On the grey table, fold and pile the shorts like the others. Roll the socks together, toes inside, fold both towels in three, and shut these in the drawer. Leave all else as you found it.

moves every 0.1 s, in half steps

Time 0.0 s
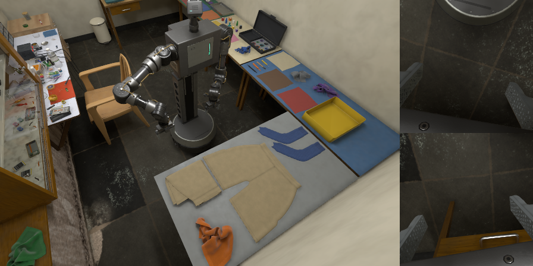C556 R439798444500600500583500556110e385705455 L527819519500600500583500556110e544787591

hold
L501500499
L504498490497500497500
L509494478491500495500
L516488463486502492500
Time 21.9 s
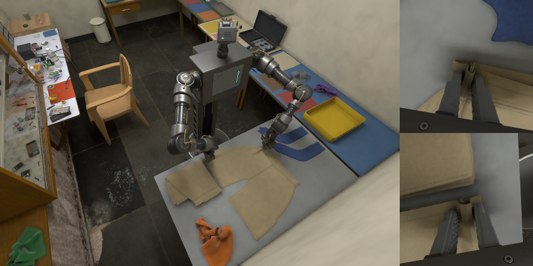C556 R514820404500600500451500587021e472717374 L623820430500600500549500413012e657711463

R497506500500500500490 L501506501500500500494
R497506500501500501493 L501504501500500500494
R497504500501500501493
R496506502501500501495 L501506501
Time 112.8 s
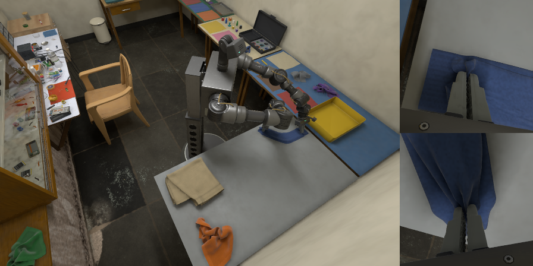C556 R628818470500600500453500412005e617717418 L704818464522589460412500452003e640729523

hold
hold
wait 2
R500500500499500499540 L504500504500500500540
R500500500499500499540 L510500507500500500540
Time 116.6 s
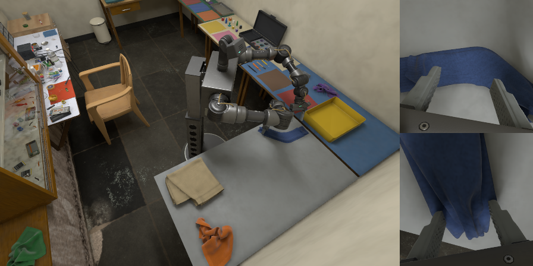C556 R629819469500600500453500412057e617718419 L682786469504582443400500492066e647705558

hold
hold
R500502500
R500504500
R500506500
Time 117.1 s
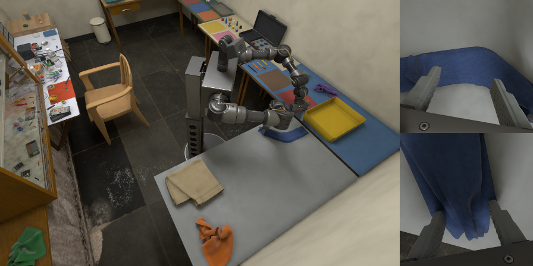C556 R629819469500600500453500412057e617719419 L681786469504582443400500492066e647705558

R500506500
hold
R500504500
R500504500
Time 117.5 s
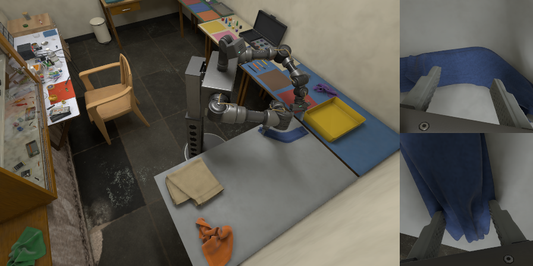C556 R629820469500600500453500412057e617719419 L681786469504582443400500492066e647705558

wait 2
R500504500500500500490
R500504500500500500490
R500504500500500500490
hold
R500504500500500500490
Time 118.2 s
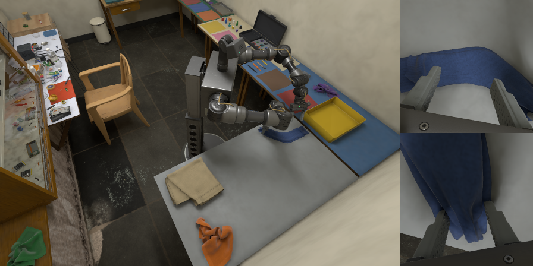C556 R629820470500600500453500412047e617719419 L681786469504582443400500492066e647705558

R499506499500502500490
R499504499500500500490
R499504499500500500490
R500506500500500500490
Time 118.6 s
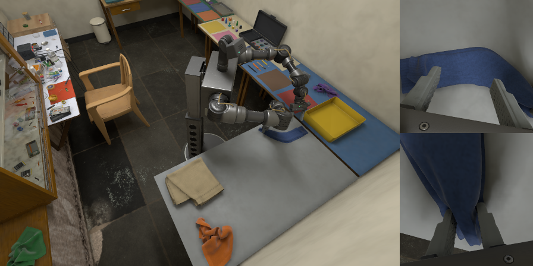C556 R629820470500600500453500412028e617719419 L681786469504582443400500492066e647705558

R500504500500500500490
R500504500500500500491
R500504500500500500491
R500504500500500500491
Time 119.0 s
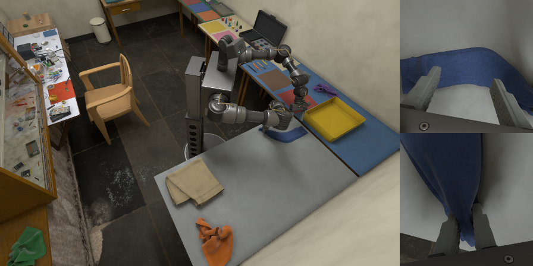C556 R629820470500600500452500412010e617719419 L681786469504582443400500492066e647705558

R499506499500500500495
hold
R499504499
hold
hold
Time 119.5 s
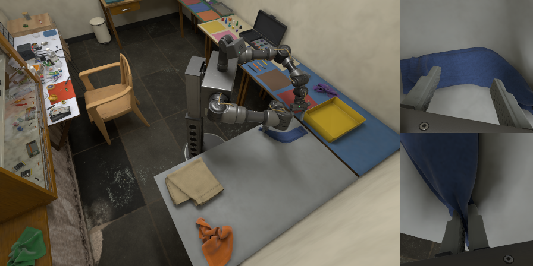C556 R629820470500600500452501412006e617719419 L681786469504582443400500492066e647705558

hold
hold
hold
hold
hold
R500506500
hold
hold
R500504500
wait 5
R501496499 L497498500494504500500
R503484497504500498500 L493494504489508500500
R504470496506500497500 L489492509483512501500
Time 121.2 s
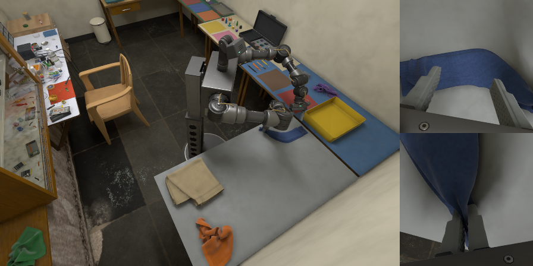C556 R629820469500600501452501412006e617719418 L681786469503581441400500494066e646706560

R506458497507500496500 L483490512480514501500
R506452497507500496500 L479490511477516501500
R506454497507500496500 L479490513477518501500
R506456497508500497500 L478494512476518502500
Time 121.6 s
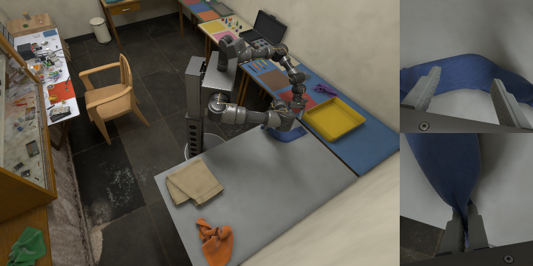C556 R631810469504600506452507412006e617713412 L677784472495571429400499506066e645710569

R505458494508500497500 L476494511476518502500
R505460494508498497500 L475494512476516502500
R505460494507498496500 L474494514476516502500
R507462496508500494500 L471496514477516504500
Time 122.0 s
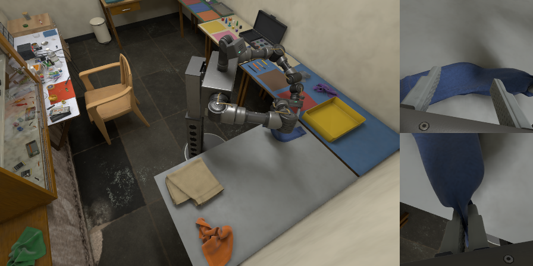C556 R632803468506599511453512413006e616708406 L673782474487559421401500516066e643716576

R508464494510500495500 L468498514478516506500
R507466493510500495500 L464500510478516509500
R507466493510500495500 L459502508478516509500
R505466494510500495500e491478472 L455504507478516509500
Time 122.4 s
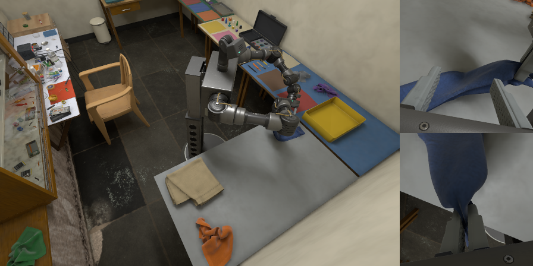C556 R633796467509598517454519414006e615704399 L666782476475546414404499527066e641722580

R508468494510500495500 L451508509478514509500
R507468493510500495500 L449508507478514509500
R507470493510500495500 L446510504478516509500
R508470491510500493500 L445512503476516508500
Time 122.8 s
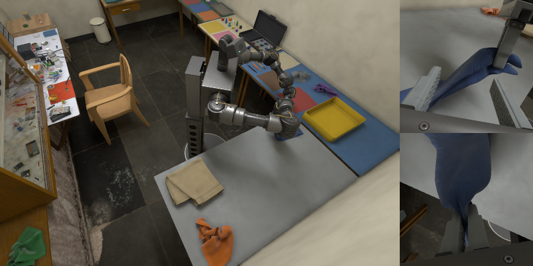C556 R635789465512596524454527415006e613701392 L656783477464530412407499537066e638730582

R508474491508500494500 L444514505478514509500
R507478493507500496500 L449512504482512508500
R506484497506500497500 L462508503487510505500
R503492497504500498500 L480504501493506502500
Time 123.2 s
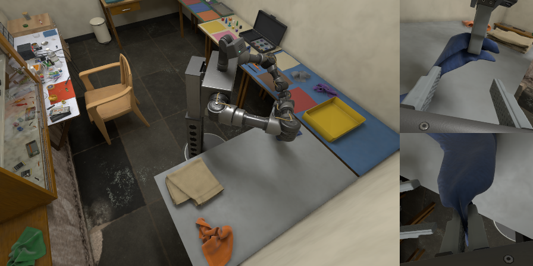C556 R636784464516595529455533417006e611699387 L646786478455516412411500546066e636737583

hold
L500500500499500501500
hold
hold
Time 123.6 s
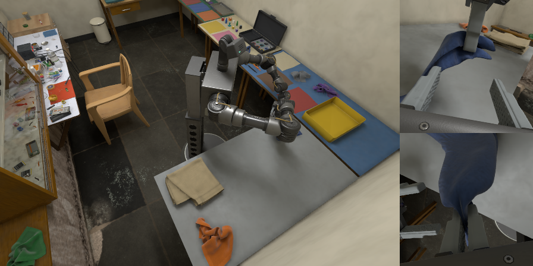C556 R637784464516594530455534417006e610699387 L644786478453513413412500547066e635738582

hold
hold
L501498499497502492522
L504494501492502485500
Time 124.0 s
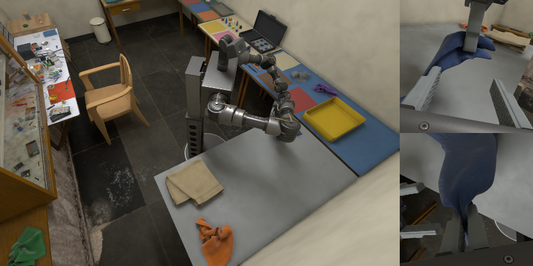C556 R637784464516594530455534417006e610699387 L645786478453514413412504548070e636738582

L508492500488504478500
L511492500485504472500
L511490497482504469500
L511492497483504468500
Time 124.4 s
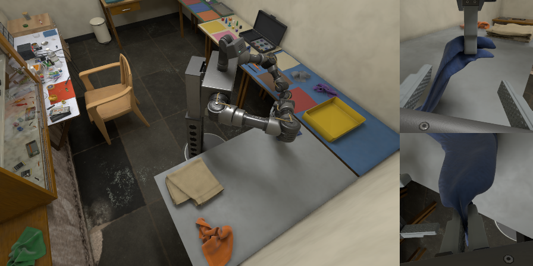C556 R637784464516594530455534417006e610699387 L647784478453513413416526549088e637736582

L511492494483506468500
L510494493483506468500
L508496491482506469500
L508496488482504469500
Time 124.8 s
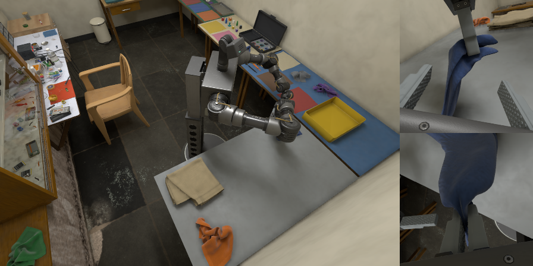C556 R637784464516594530455534417006e610699387 L649783476453514413427549547088e638734579

L508498488482504467500
L508498488482504467500
L508498488483504468500
L507500487485504469500
